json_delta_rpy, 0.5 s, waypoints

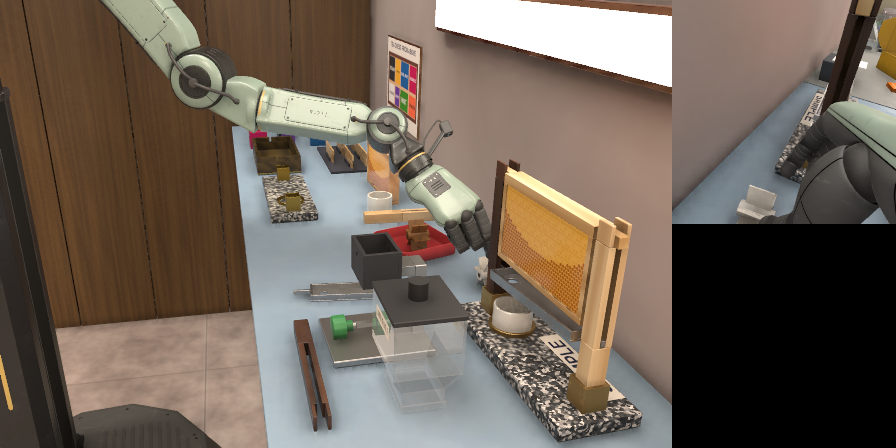R 741 -352 890, 47 0 -88, 6 -100 3, 29, tips 19 23 149, 19 89 150, 8 52 90, -14 48 79. Camera 219 -1284 1348, 25 89 -37, 96 -27 -1

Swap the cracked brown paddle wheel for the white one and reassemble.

{"arm": {"position": {"x": 24.0, "y": 2.6, "z": -26.5}, "rotation": {"roll": -0.4, "pitch": 0.3, "yaw": -0.1}, "grip": 0.24, "thumb": {"thumb_x": 0.1, "thumb_y": -0.1, "thumb_z": 0.0}, "index": {"index_x": -0.1, "index_y": -0.2, "index_z": 0.0}, "middle": {"middle_x": 0.0, "middle_y": 0.1, "middle_z": 0.2}, "ring": {"ring_x": 0.0, "ring_y": 0.0, "ring_z": 0.1}}}
